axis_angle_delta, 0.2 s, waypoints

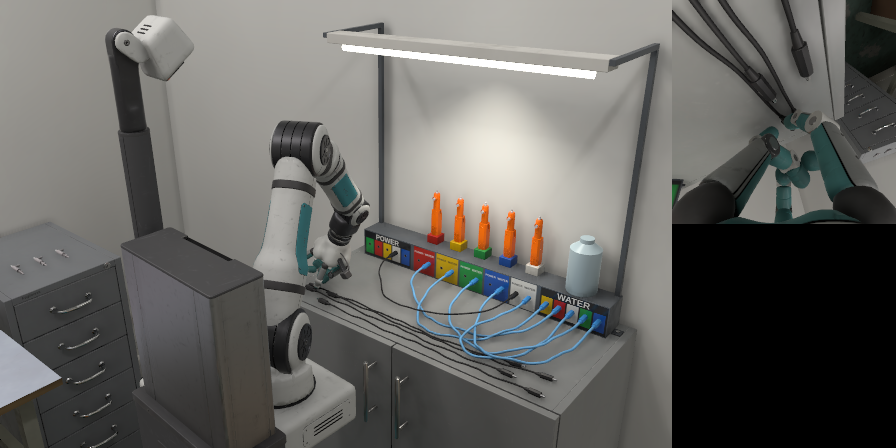R 483 342 28, -9 41 -91, -20 88 42, 39, tips 0 28 100, 13 -5 146, 16 22 108, -16 22 108, -14 -5 146. Base. Camera -586 -856 875, 63 67 -39, 72 -70 -3

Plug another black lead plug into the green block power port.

position: 0.2 0.1 -0.5; rotation: 0.14 0.24 -0.96 1.3; gripper: 3.9; thumb: 0.0 0.0 -0.1; index: 0.0 0.0 0.0; middle: 0.0 0.0 0.1; ring: 0.0 0.0 0.0; little: 0.0 0.0 0.0
base: 0.0 0.0 0.0
